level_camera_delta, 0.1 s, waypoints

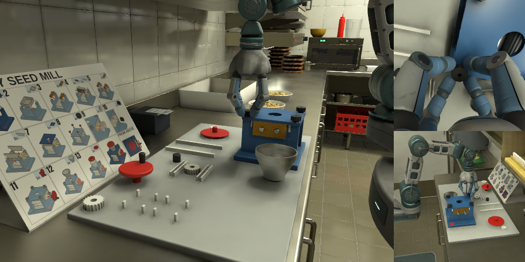R 140 196 829, 0 100 0, 56 0 -83, 24, tips 0 -21 158, 22 0 158, 0 22 158, -22 0 157. Base. Camera 1199, 0 30 95, 100 -1 0

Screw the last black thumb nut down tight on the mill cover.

R499500500500507500482t500513493i480500490m500481490r518500491 B500500500
